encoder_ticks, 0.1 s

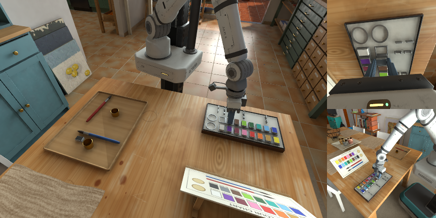R joints -65 41 104 4 26 -42, 296 519 46, 4 16 -99, -97 -23 -8, 29. Torso joints 454. Camera 866 519 574, -62 -36 -70, -52 86 1
1310,2513,3230,2091,2344,1568,29,454

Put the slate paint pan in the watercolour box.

1310,2512,3237,2096,2336,1565,27,454
